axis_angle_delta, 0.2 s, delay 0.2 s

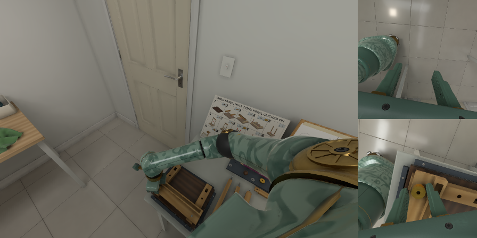R 390 -130 77, 0 0 -100, 75 -66 0, 31. L 354 402 368, -1 0 -100, 98 18 -1, 54. Base. Head -35 42. Camera 98 -48 765, 61 -43 -67, -57 -82 0

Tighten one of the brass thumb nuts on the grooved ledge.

right position: 0.0 0.0 0.0; rotation: -0.02 0.04 1.00 1.2; gripper: 0.0
left position: 0.0 0.0 0.0
base: 0.0 0.0 0.0
head: 0.1 0.0
